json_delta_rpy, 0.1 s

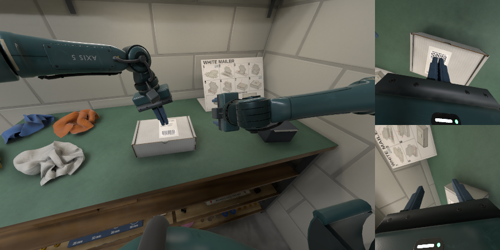R 490 -205 1000, 87 -3 -50, -50 1 -87, 70. L 492 -9 982, -1 -24 -97, 3 97 -24, 3. Base. Camera 114 -18 1245, 78 -16 -61, -20 -98 0

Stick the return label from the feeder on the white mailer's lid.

{"left": {"position": {"x": 1.9, "y": 27.6, "z": 5.3}, "rotation": {"roll": 0.1, "pitch": -0.1, "yaw": 0.0}, "grip": 0.36}}
